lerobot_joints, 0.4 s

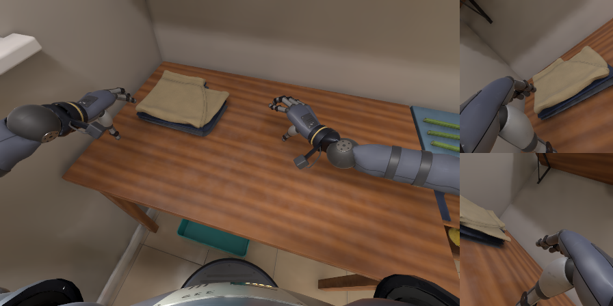R joints 61 62 -93 115 -38 -29 111, 569 -161 108, 59 32 -74, 65 35 67, 96, tips 15 -12 123, 21 102 125, 4 106 125, -13 106 122, -28 104 102. L joints 22 71 -27 120 44 -43 34, 545 301 154, 35 -10 -93, -90 25 -37, 96, tips 15 12 123, 21 -105 124, 4 -106 125, -12 -106 122, -28 -103 103. Torso joints 657. Base. Camera 122 -1 578, 57 -1 -82, -1 -100 0
{"right_j1.pos": 61.4, "right_j2.pos": 62.0, "right_j3.pos": -93.0, "right_j4.pos": 114.5, "right_j5.pos": -37.8, "right_j6.pos": -29.0, "right_j7.pos": 110.7, "right_grip.pos": 100, "right_thumb_x.pos": 14.9, "right_thumb_y.pos": -12.1, "right_thumb_z.pos": 122.8, "right_index_x.pos": 21.3, "right_index_y.pos": 102.4, "right_index_z.pos": 125.3, "right_middle_x.pos": 3.5, "right_middle_y.pos": 106.1, "right_middle_z.pos": 125.3, "right_ring_x.pos": -12.8, "right_ring_y.pos": 106.4, "right_ring_z.pos": 121.8, "right_little_x.pos": -27.8, "right_little_y.pos": 104.1, "right_little_z.pos": 102.2, "left_j1.pos": 21.6, "left_j2.pos": 70.7, "left_j3.pos": -27.1, "left_j4.pos": 120.4, "left_j5.pos": 43.9, "left_j6.pos": -42.5, "left_j7.pos": 33.8, "left_grip.pos": 100, "left_thumb_x.pos": 15.1, "left_thumb_y.pos": 11.7, "left_thumb_z.pos": 123.0, "left_index_x.pos": 21.3, "left_index_y.pos": -104.9, "left_index_z.pos": 124.3, "left_middle_x.pos": 3.6, "left_middle_y.pos": -106.1, "left_middle_z.pos": 125.1, "left_ring_x.pos": -12.3, "left_ring_y.pos": -106.5, "left_ring_z.pos": 121.8, "left_little_x.pos": -27.7, "left_little_y.pos": -103.0, "left_little_z.pos": 103.0, "t1.pos": 657.2, "forward.pos": 0.0, "left.pos": 0.0, "turn_left.pos": 0.0}

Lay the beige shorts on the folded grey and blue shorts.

{"right_j1.pos": 59.6, "right_j2.pos": 63.6, "right_j3.pos": -90.1, "right_j4.pos": 111.9, "right_j5.pos": -42.5, "right_j6.pos": -23.5, "right_j7.pos": 115.0, "right_grip.pos": 100, "right_thumb_x.pos": 15.1, "right_thumb_y.pos": -12.5, "right_thumb_z.pos": 122.6, "right_index_x.pos": 21.4, "right_index_y.pos": 105.9, "right_index_z.pos": 123.9, "right_middle_x.pos": 3.6, "right_middle_y.pos": 106.8, "right_middle_z.pos": 125.3, "right_ring_x.pos": -12.7, "right_ring_y.pos": 106.6, "right_ring_z.pos": 121.9, "right_little_x.pos": -27.8, "right_little_y.pos": 103.4, "right_little_z.pos": 102.9, "left_j1.pos": 22.3, "left_j2.pos": 71.2, "left_j3.pos": -27.1, "left_j4.pos": 121.6, "left_j5.pos": 44.8, "left_j6.pos": -44.7, "left_j7.pos": 34.2, "left_grip.pos": 99, "left_thumb_x.pos": 15.0, "left_thumb_y.pos": 12.3, "left_thumb_z.pos": 122.5, "left_index_x.pos": 21.2, "left_index_y.pos": -104.9, "left_index_z.pos": 124.5, "left_middle_x.pos": 3.7, "left_middle_y.pos": -106.4, "left_middle_z.pos": 125.6, "left_ring_x.pos": -12.0, "left_ring_y.pos": -106.6, "left_ring_z.pos": 121.8, "left_little_x.pos": -27.9, "left_little_y.pos": -104.5, "left_little_z.pos": 102.3, "t1.pos": 657.2, "forward.pos": 0.0, "left.pos": 0.0, "turn_left.pos": 0.0}
